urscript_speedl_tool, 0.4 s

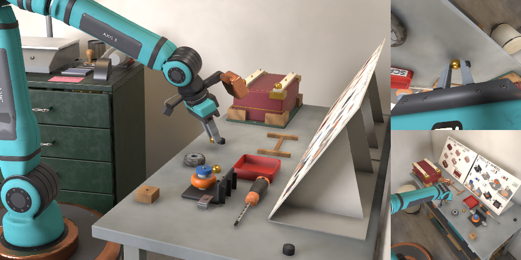R 59 492 1360, 39 90 17, -41 0 91, 22. Camera 1329, 0 33 94, 100 -1 0

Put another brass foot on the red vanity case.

speedl(in_tool([-0.186, 0.162, -0.066, -0.15, 0.01, -0.28]), a=5)
rq_move(254)
